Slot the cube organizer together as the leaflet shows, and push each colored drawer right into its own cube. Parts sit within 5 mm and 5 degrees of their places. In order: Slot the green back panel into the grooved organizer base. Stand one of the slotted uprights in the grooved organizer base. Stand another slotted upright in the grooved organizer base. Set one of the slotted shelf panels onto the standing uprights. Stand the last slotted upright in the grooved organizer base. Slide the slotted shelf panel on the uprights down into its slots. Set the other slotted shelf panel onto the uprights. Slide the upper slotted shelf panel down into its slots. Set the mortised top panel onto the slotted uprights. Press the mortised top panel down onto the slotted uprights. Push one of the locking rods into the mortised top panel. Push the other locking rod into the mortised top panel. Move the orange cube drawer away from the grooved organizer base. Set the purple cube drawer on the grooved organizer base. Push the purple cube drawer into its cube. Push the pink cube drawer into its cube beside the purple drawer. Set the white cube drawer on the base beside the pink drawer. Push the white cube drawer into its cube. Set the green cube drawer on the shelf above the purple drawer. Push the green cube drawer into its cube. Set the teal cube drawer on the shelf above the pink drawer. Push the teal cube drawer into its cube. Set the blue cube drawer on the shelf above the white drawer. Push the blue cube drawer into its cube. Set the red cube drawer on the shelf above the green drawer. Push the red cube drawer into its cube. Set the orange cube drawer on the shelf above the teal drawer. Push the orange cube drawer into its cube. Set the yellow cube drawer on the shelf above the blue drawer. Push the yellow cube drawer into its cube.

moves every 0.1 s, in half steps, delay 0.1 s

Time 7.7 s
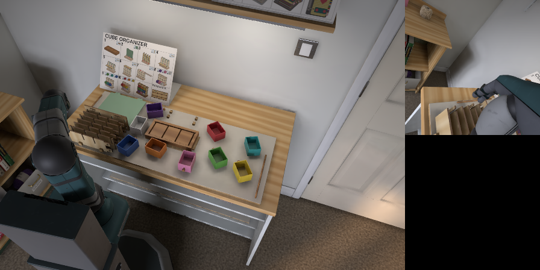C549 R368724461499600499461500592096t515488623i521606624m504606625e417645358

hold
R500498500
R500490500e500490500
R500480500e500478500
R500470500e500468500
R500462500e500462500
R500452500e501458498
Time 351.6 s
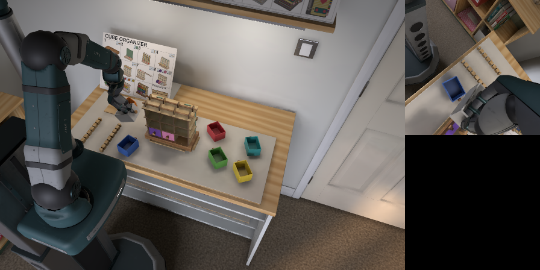C549 R436712461558581489426558534000t515540624i520554625m504553625e418596393

R497546475521576512500
R497546475520576513500
R498546473521578516500
R498546473522576517500
R499548472524576518500
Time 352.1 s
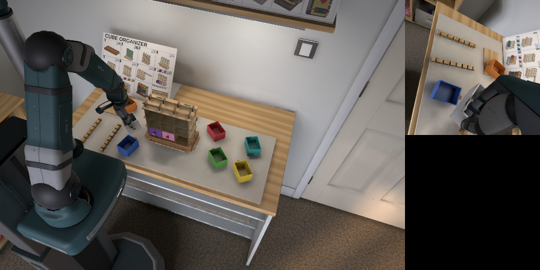C549 R435726453530591470470539587000t515540624i520554625m504553625e421596393

R501548470524576521500
R501548470524574524500
R501544470524568524500
R500528480516544515500
hold
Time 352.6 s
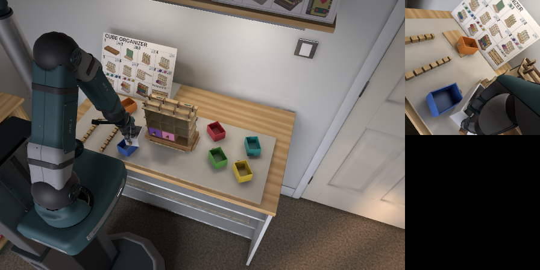C549 R433738446495598483526518595000t515540624i520554625m504553625e424599397

hold
hold
B504500500
B514500500
B529500500
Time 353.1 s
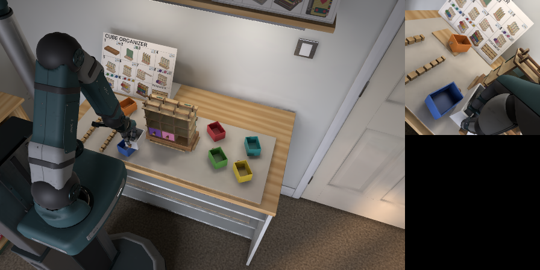C549 R434739446494598484528517594000t515540624i520554625m504553625e426599396

B543500500
B553500500
B558500500
B559500500
B555500500
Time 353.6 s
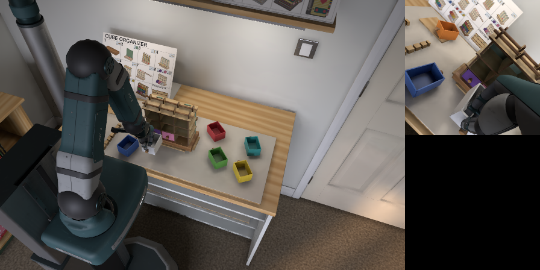C549 R458739437494598484528517594000t515540624i520554625m504553625e452599387

B547500500
B534500500
R497500500 B517500500
hold
hold
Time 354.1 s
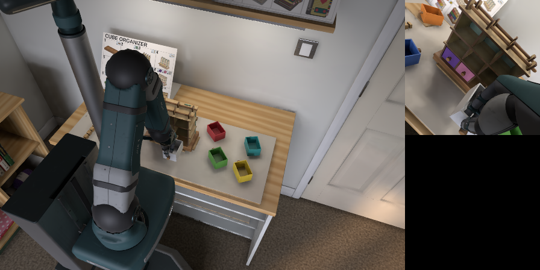C549 R475739431493598484528517594000t515540624i520554625m504553625e466599382

hold
Rt500515495i500492497m501490495
hold
hold
hold
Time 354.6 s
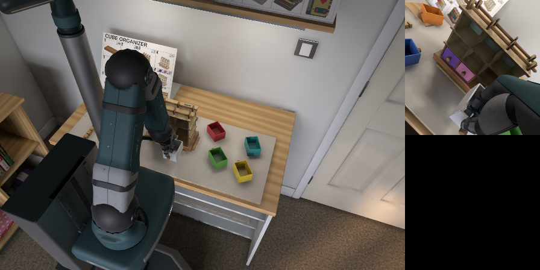C549 R475739431493598484528517594000t514540625i521554625m504553625e466599382

hold
R505524519
R509548537
R512558547500502500500
R512554543
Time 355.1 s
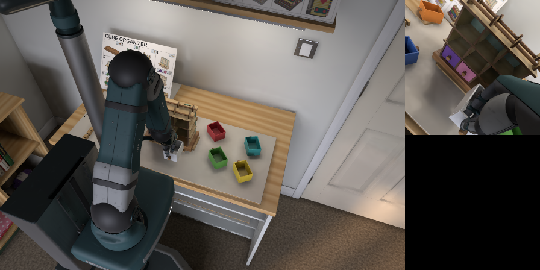C549 R476745436493598483528518594000t514539625i521553625m504552625e468607391

R509532525
R504512508
R500500500
hold
hold
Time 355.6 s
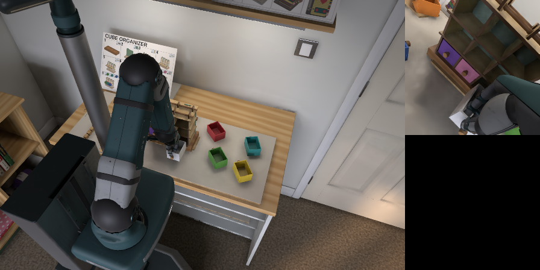C549 R477751441493598484529517594000t514539625i521553625m504552625e469611395

hold
hold
R500498500
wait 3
R504504511503500500500
R507508523506500499500
R508508529504500498500
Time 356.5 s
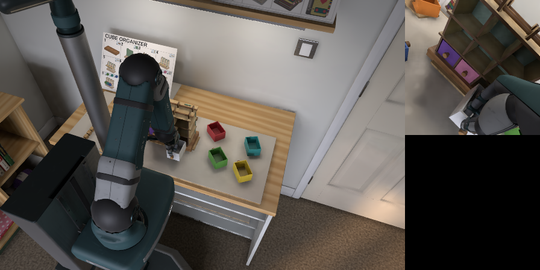C549 R478751442493599485529517594000t514539625i521553625m504552625e469611395

R509504527
R509500525504500498500
R509500525507500498500
R508504522515500497500
R508506519522500494500
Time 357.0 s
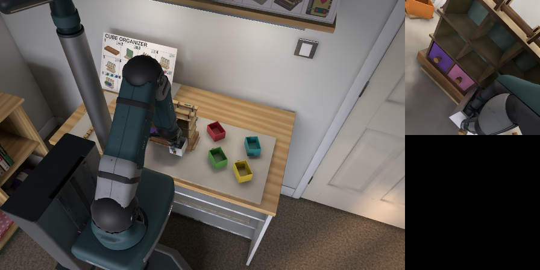C549 R480753450495599490529511595000t514539625i521553625m504552625e470615398

R505504509
R503500502507500498500
hold
hold
Rt500513496i500495498m500493496
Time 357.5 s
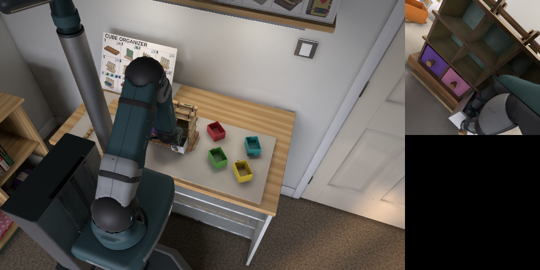C549 R481753452498600499529502596000t514539625i521553625m504552625e471616399

Rt500504499i500498500m500498499
Rt500499500i500501500m500501500
Rt500497500i500503500m500503500
Rt500495500i500505500m500505500
Rt501493499i500508500m500508500
Rt501495499i500505500m500506500
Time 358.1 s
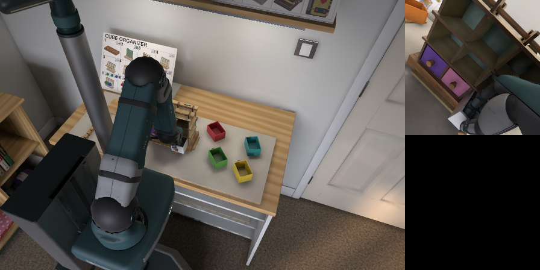C549 R481753452498600499529502596005t514536625i521556625m504555625e471616399

Rt501498499i500502500
R498498499
R496480492t500501500
R492464478
R482468451502502501500
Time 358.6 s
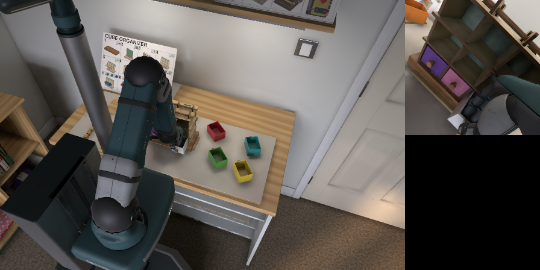C549 R481752452498600499529502596014t515532624i521561625m504561625e470615398

R474486429504502501500
R474516432506502502500
R481546450507502501500
R488576473506500499500
R495586491506500499500
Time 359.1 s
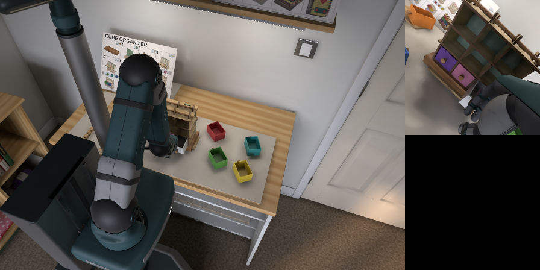C549 R475754437497600504531497595013t515532624i521561625m504561625e470617400

R498560496
R500522497
hold
hold
R505498516508500496500
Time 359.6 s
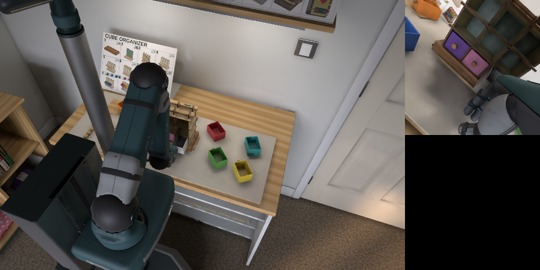C549 R475764436497600506531495595013t515533624i521561625m504561625e471625405

R511496531515500494500
R513492538516500495500
R513490538514500495500
R514490541511500496500
R514494541510500497500
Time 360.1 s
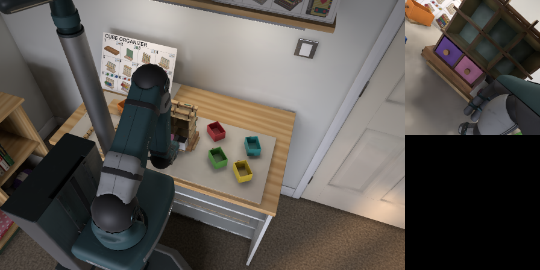C549 R478762445501598517530483594013t515533624i521561625m504561625e472627407

R511496534508500496500
R509496525507500498500
R506496512
hold
R500500500
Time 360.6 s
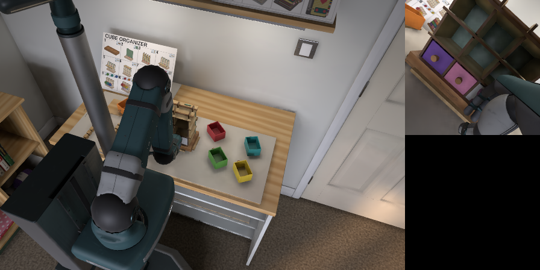C549 R481761452503597523529478593013t515533624i521561625m504561625e473628407

hold
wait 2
R508482481487510510500t500498500i500503500m501503500
R520464465476522522500m501504500
R542462469477536530500m500502500
R562472479484548533500
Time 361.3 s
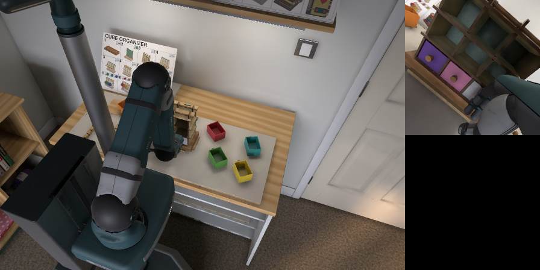C549 R482758448497599514538488592017t515531624i521562625m504563625e474622403

R579480490487558536500
R586484493490562535500
R589484493491564534500
R590484492493564532500
R590486492493564532500
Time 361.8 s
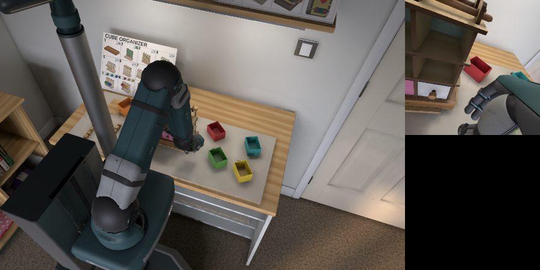C549 R502752445469594514581518556018t515531624i521563625m504564625e485614392

R590486492494564531500
R590490489494566528500
R591494487494566528500
R591498490494566528500
R591502490492568527500
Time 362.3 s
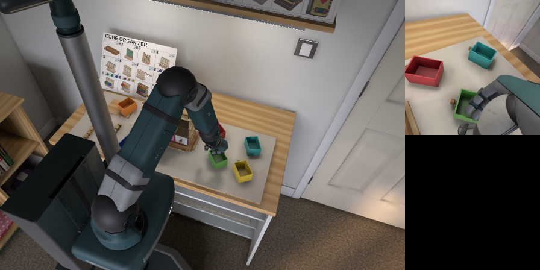C549 R524749443458585532590545501018t515531624i521563625m504564625e495617388

R590504489492568527500
R590506489492568524500
R591504490490568523500
R589504490488568521500
R587504492488568519500
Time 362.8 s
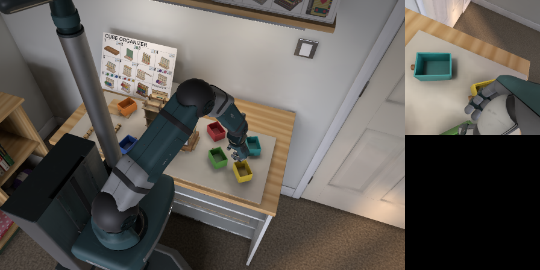C549 R548750441465579550560560447018t515531624i521563625m504564625e506626387

R581504494488562516500
R548502497493538509500
R517502498498514503500
R500500500500502500500
hold
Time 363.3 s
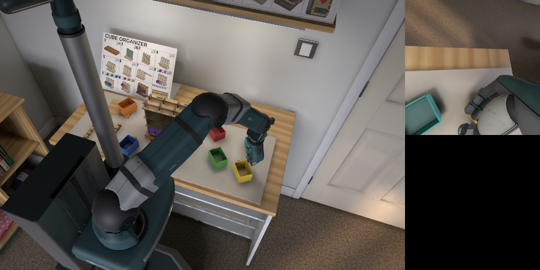C549 R561751440477580555531560426018t515531624i521563625m504564625e511634387

B499500500
B491500500
B477500500
B462500500
B450500500
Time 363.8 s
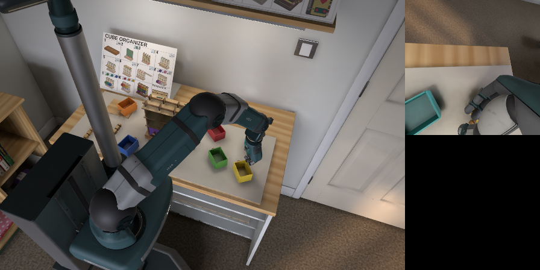C549 R556751442476580555531560426018t515531624i521563625m504564625e503634390

R497498500 B444500500
B444500500
B451500500
B462500500
B478500500
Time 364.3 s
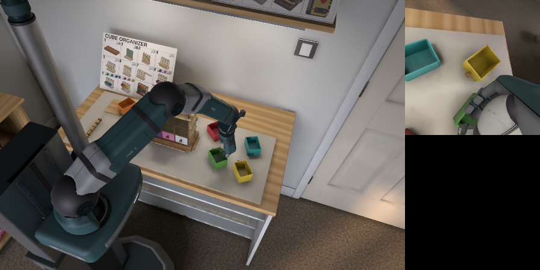C549 R530750452477580555531560426018t515531624i521563625m504564625e478633398

hold
hold
hold
hold
hold
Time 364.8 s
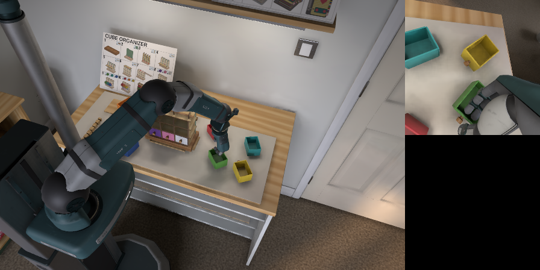C549 R527751453476580555531560426018t515531624i521563625m504564625e476633399

hold
hold
hold
hold
R500524500
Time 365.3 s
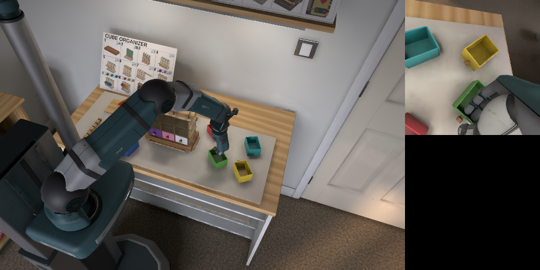C549 R527751453477580555531560426018t515531624i521563625m504564625e476633399

R500548500
R500554500
R500540500
R500520500
R500506500
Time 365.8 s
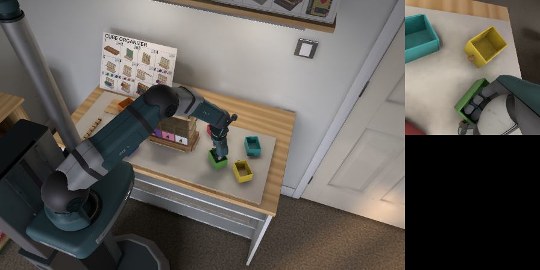C549 R527761453476580555531560426018t515531624i521563625m504564625e479641401

hold
hold
Rt500505500i500496500m500495500
hold
Rt500505500i500495500m500495500
Rt500504500i500495500m500495500
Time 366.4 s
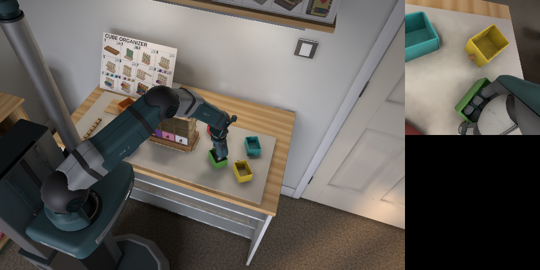C549 R527761453476580555531560426010t515534624i521560625m504559625e479641401

Rt500504500i500495500m500495500
Rt500499500i500495500m501500500
Rt500503499i500498499m500499499
Rt501510497i500496498m500497498
Rt502517495i499493497m500495498
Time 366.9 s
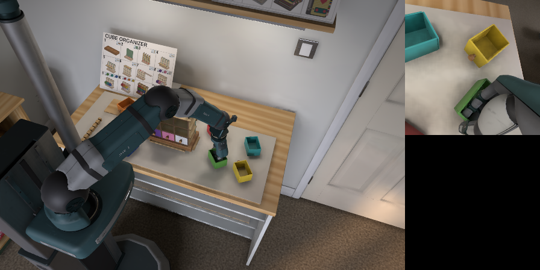C549 R527761453476580555531560426007t515535625i521556625m504557625e479641401

Rt502517494i499492497m500495498
Ri499492497m500494498
hold
hold
R500484500
R500464500
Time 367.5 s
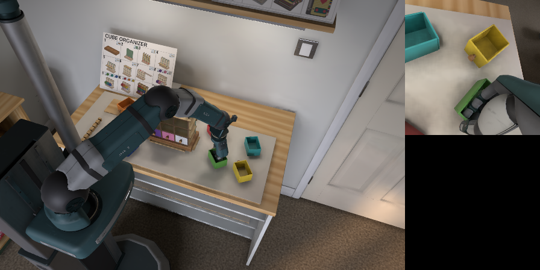C549 R527761453476580555531560426004t515537624i521554625m504556625e479641401

R500448500
R498438499
R500424500
R500418500t501511496i500491497m501495498
R500442500
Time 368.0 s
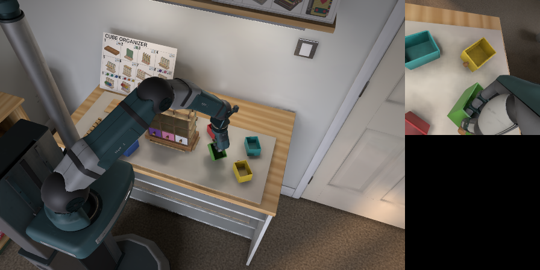C549 R527742453477580556531560427000t516540623i521555625m504555625e474628397

hold
hold
hold
R465492473505474494500
R429486445510448487500
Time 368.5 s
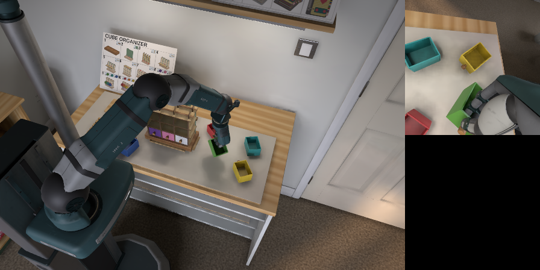C549 R525740451474580555537561430000t515540623i522554625m504555625e472624396

R413482430509436485500
R413484433508434483500
R415484437505434481500t500511496m500494497
R414484438503434480500
R414484441502434478500
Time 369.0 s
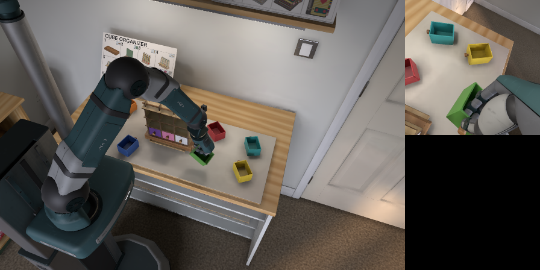C549 R501735434459582540578554469000t515540623i522554625m504555625e460605385

R416486448500434477500
R425490472500432477500
R436496501498430476500
R444504527498426476500
R447508542497426475500
